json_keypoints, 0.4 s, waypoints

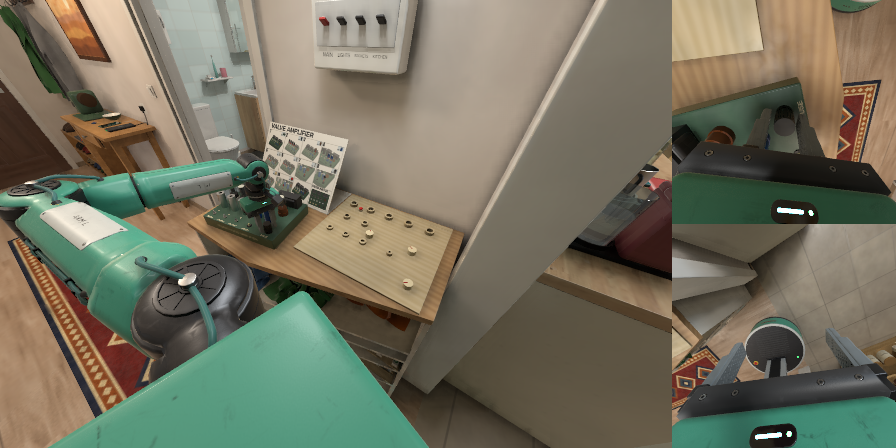R 551 -186 250, 0 0 -100, 0 -100 0, 110. L 277 661 76, 0 0 -100, -100 -3 0, 35. Base. Head 52 40. Camera 106 69 566, 47 60 -64, 79 -62 0
{"right": {"points": [551.0, -186.0, 370.1, 550.8, -121.1, 250.0, 550.9, -251.1, 250.2]}, "left": {"points": [276.3, 661.1, 196.3, 249.3, 660.1, 76.2, 304.4, 661.7, 76.4]}, "base": [0.0, 0.0, 0.000], "head": [0.906, 0.697]}

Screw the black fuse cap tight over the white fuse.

{"right": {"points": [551.0, -186.0, 370.0, 550.8, -121.2, 249.9, 550.8, -251.2, 250.2]}, "left": {"points": [275.9, 661.1, 195.8, 260.2, 638.8, 75.7, 292.5, 683.5, 75.8]}}
